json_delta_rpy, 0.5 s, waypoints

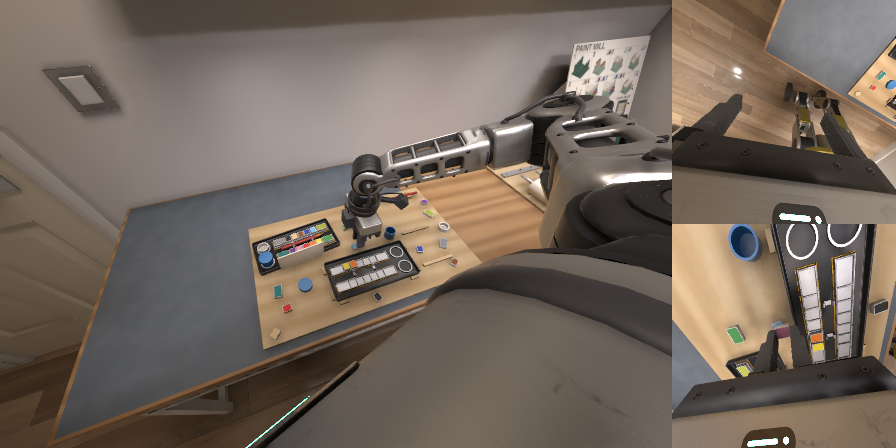R 356 -287 59, 1 0 -100, -96 29 -1, 18. L 300 300 321, 0 0 -100, 0 -100 0, 110. Base. Head -34 50. Camera 104 -43 534, 53 -36 -77, -56 -83 0

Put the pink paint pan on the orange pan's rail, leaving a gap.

{"right": {"position": {"x": -44.3, "y": 10.2, "z": -9.4}, "rotation": {"roll": 0.1, "pitch": 0.2, "yaw": 1.5}, "grip": 0.00}, "base": {"forward": -0.1, "left": 0.0, "turn_left": 0.0}}
